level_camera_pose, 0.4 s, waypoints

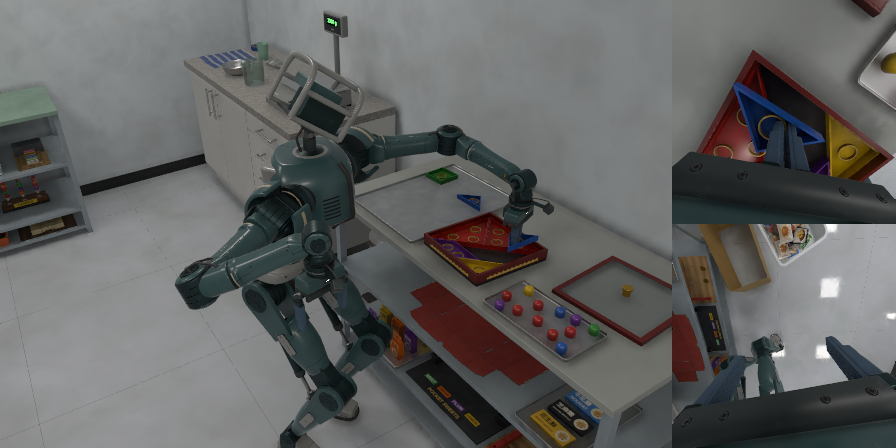R -73 901 1088, -1 100 -1, -75 -1 -66, 110. L 514 1045 1582, 0 100 0, -65 0 -76, 4. Base. Camera 1118, -2 52 85, 100 5 0
R482725522499600499425499434110 L628761645500600500435500424004 B500500500

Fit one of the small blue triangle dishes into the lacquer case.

L629763640500600500430500429004
